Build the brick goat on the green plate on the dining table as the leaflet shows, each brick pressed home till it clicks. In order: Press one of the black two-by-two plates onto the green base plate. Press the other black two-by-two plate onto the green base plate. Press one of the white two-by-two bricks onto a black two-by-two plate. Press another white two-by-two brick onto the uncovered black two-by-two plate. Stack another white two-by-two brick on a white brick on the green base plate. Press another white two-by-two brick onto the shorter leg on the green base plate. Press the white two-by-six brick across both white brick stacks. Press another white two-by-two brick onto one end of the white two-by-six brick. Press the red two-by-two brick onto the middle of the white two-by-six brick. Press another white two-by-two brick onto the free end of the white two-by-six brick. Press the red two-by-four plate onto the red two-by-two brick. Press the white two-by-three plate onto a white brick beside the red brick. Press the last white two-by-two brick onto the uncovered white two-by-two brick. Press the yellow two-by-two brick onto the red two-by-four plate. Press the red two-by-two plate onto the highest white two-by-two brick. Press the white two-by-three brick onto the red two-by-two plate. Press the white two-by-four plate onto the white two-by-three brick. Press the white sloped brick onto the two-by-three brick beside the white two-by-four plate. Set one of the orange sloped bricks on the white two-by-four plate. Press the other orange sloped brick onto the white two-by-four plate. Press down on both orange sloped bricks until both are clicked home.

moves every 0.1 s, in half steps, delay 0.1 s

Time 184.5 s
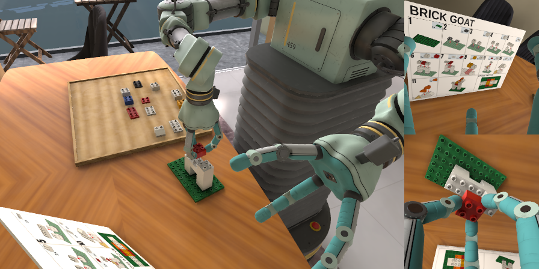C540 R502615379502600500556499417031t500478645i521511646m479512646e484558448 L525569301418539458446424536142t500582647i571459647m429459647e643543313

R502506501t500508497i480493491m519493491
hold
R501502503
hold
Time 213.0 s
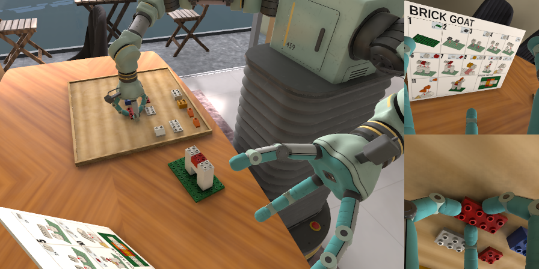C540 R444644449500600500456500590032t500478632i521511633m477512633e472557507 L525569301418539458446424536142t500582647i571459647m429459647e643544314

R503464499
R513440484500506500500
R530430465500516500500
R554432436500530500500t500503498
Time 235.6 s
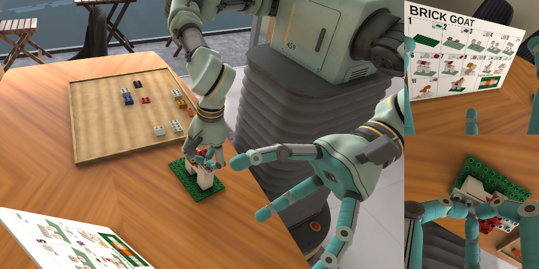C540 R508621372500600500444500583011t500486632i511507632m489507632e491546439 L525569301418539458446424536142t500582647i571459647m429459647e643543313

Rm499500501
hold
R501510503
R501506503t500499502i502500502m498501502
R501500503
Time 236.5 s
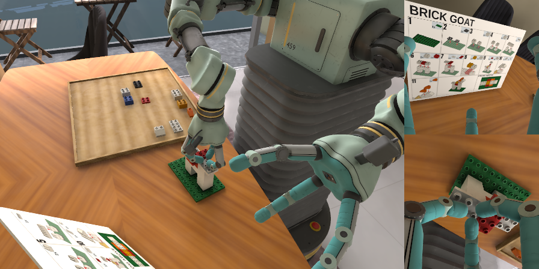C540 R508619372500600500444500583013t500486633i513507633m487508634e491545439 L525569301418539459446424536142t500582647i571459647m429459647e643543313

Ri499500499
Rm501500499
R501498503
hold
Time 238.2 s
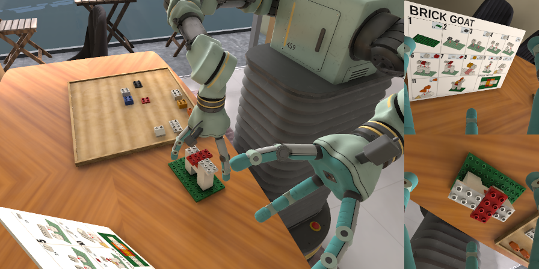C540 R507614373500600500445500583137t500425647i567539647m433539647e491541440 L525569301418539458446424536142t500582647i571459647m429459647e643543313

R457474564500520500500t500507499i491495499m508495499
R440484590500528500500t500504499i491495499m509495499
R428492606500536500500t500504500i491495500m509495500
R422502617501542498500t500505500i490494500m510494500
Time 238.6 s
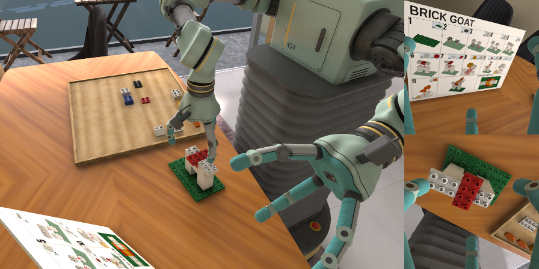C540 R500610382500600500455500589111t500435646i554531646m445532647e485538448 L525569301418539459446424536142t500582647i571459647m429459647e643543313

R419508622501548498500t500507500i489494500m510494500
R417512623501552498500t500508500i490494500m510494500
R417516623502556501500t500508500i490494500m510494500
R418520621502558501500t500508500i490494500m510494500
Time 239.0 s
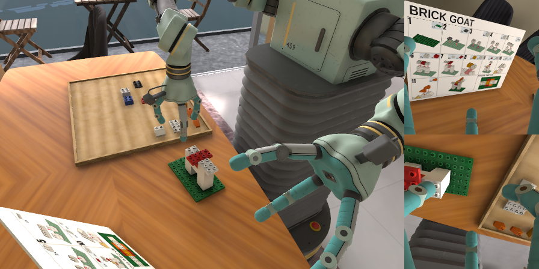C540 R487611401500600500480501598088t500443646i543525647m456525647e477538467 L525569301418539459446424536142t500582647i571459647m429459647e643544313

R419522622502560501500t500508500i490494500m510494500
R419522624500562500500t500508500i490494500m511494500
R419520624500562500500t500512500i491495500m510494500
R417520623500562500500t500512500i496498500m505497500
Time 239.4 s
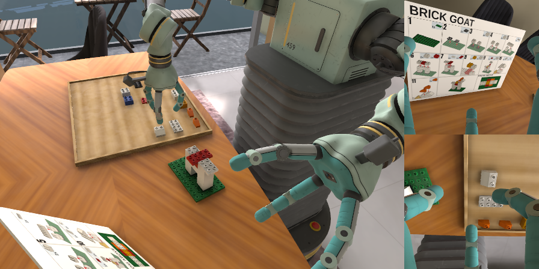C540 R474614421500600500513500599064t500453647i531518647m468518647e472540487 L525569301418539459446424536142t500582647i571459647m429459647e643544314

R418520621502564501500t500512500i496498500m504498500
R417522623502564501500t500502500i498499500
R417522623500562500500t500508498i486492496m514492496
R419522624500560500500t500503500i499499500m501500500
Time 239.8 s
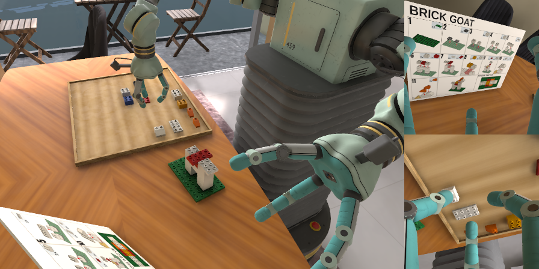C540 R460617440500600500547500588049t500464647i527515647m473515647e472543505 L525569301418539458446424536142t500582647i571459647m429459647e643544314

R417522623500558500500t500508498i492495497m509495497
R418522621500554500500t500502501i506503502m494503502
R418520621502552501500
R420520620502546501500
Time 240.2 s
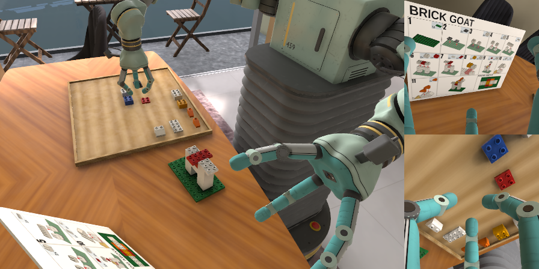C540 R447621459501600500572500569037t500470646i522513645m478513646e475546520 L525569301418539458446424536142t500582647i571459647m429459647e643544314

R423520615502542501500m497502500
R432522603500534500500i501501500
R443526589500526500500
R456528566500518500500
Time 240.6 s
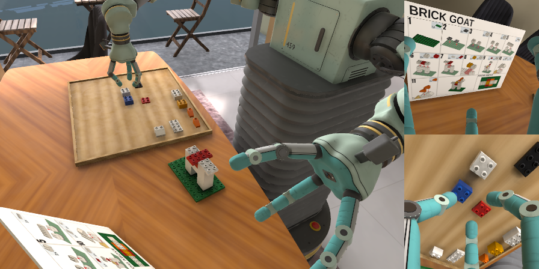C540 R434624477501600500586499551044t500470647i526515647m474515646e478549529 L525569301418539458446424536142t500582647i571459647m429459647e643544314

R471530546501512503500
R485524526
R493516512
R498508506
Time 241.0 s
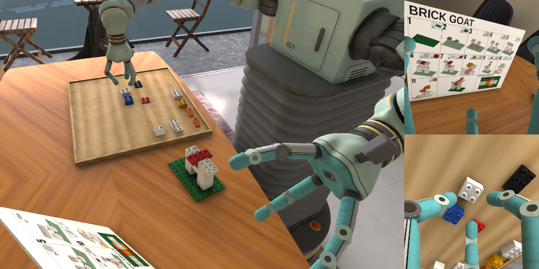C540 R429628484500600500589500545045t500470647i526515647m473515646e478552531 L525569301418539458446424536142t500582647i571459647m429459647e643544314

R501504503500500500500
hold
hold
R502518501
R501534498
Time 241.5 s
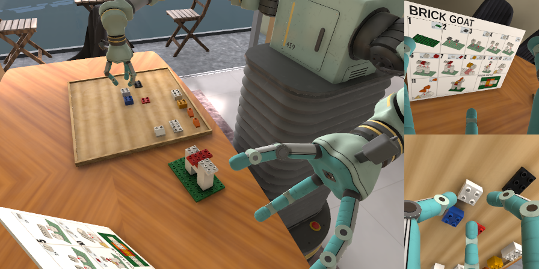C540 R429629485500600500589500545045t500470647i526515647m473515646e478552532 L525569301418539458446424536142t500582647i571459647m429459647e643544314

R501548498
R501552498
R502546501
R502534501
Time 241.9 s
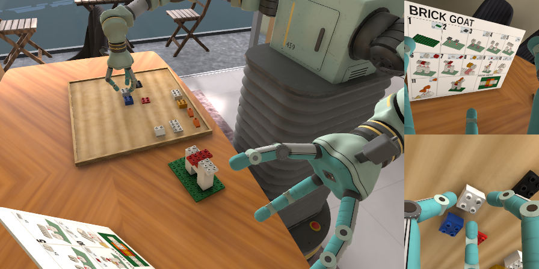C540 R429636484501600500589499545045t500470647i526515647m473515646e478555530 L525569301418539458446424536142t500582647i571459647m429459647e643544314

R502520501
R502510501
hold
hold
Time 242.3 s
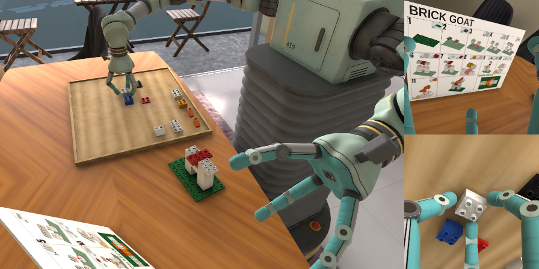C540 R429639484500600500589499545045t500470647i526515647m473515646e478557529 L525569301418539458446424536142t500582647i571459647m429459647e643544314

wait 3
R502502501
hold
hold
Rt500505500i495497500m504498500
hold
Rt500505500m504498500
Rt500505500i495497500m504498500
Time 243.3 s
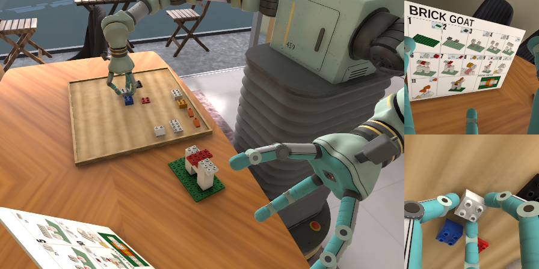C540 R429639484500600500589500545037t500474647i523513647m476514646e478558530 L525569301418539458446424536142t500582647i571459647m429459647e643544314

Rt500505500i499500500m500500501
Rt500503499i496498498m503498499
Rt500507496i489494494m511494495
Rt500511495i482490491m518490491
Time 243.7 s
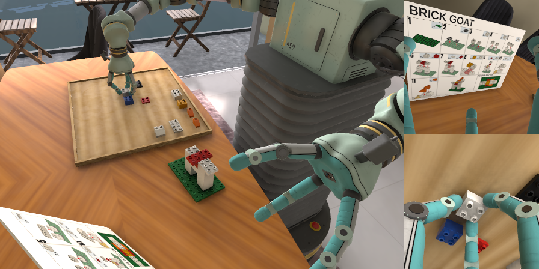C540 R429639484500600500589500545033t500477647i522512647m477513647e478558529 L525569301418539458446424536142t500582647i571459647m429459647e643544314

Rt500512495m519490491
Ri483491492
Ri483492492m518492492
hold
hold
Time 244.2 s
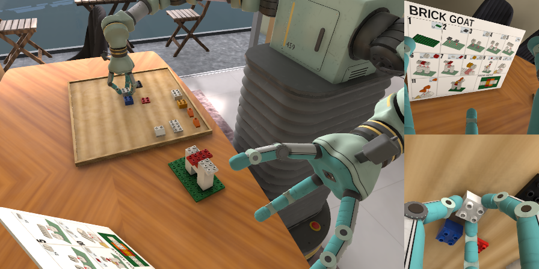C540 R429639484500600500589500545030t500479645i521511646m478512646e478558529 L525569301418539458446424536142t500582647i571459647m429459647e643544314

R503482499
R506462496
R518442477500506500500
R535434454500514500500
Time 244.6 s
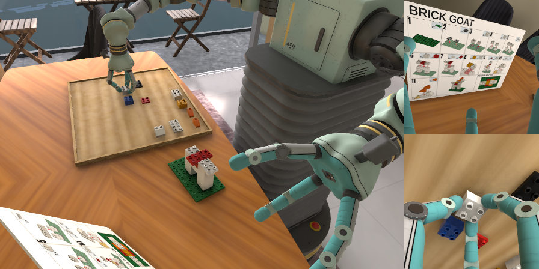C540 R429636484500600500589500545030t500479645i521511646m478512646e478556530 L525569301418539458446424536142t500582647i571459647m429459647e643544314

R555442423500524500500t500510495i482493492
R571454400500534500500
R584466386500542500500
R589474379500548500500
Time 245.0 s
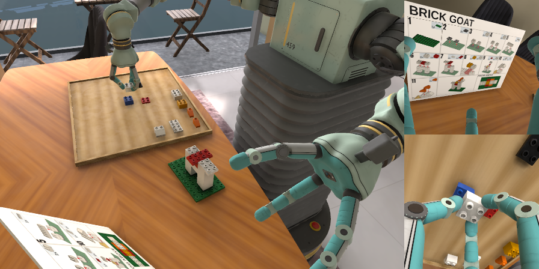C540 R438627472500600500595500532030t500479645i520511646m478512646e477552529 L525569301418539458446424536142t500582647i571459647m429459647e643544314

R590476377498552499500
R590478377499556497500t500510496i482493492m519492491
R590478377499560497500
R590478377499562497500
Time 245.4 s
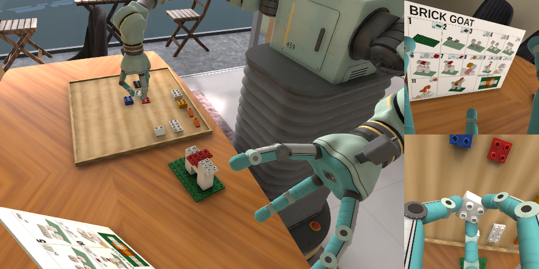C540 R452622452500600500600500504030t500479645i520511646m478512646e474551519 L525569301418539458446424536142t500582647i571459647m429459647e643544313

R590478377498564499500e484492400
R589476379500566500500e487496392
R589476379500566500500e492498386
R589476379498564499500e498504384
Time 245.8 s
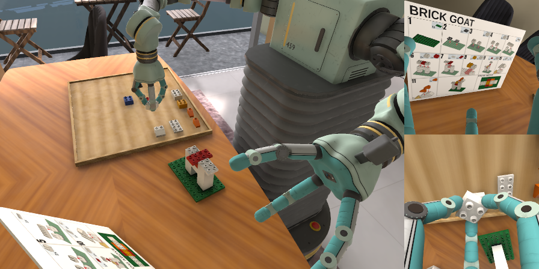C540 R466618432501600500595499469030t500479645i520511646m478512646e471551504 L525569301418539458446424536142t500582647i571459647m429459647e643544314

R589480379498562499500e504500378
R591478380498560499500i481494492m519493491e511502372
R589478379498556499500
R589478379498552499500
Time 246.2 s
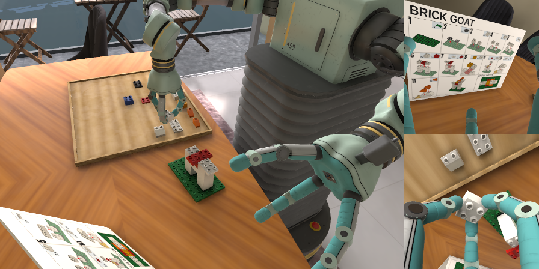C540 R480615412500600499579499439030t500479645i520512646m478512646e471552485 L525569301418539458446424536142t500582647i571459647m429459647e643544314

R584480386498546499500
R579484392498538499500
R568496412498528499500
R555508428498520499500
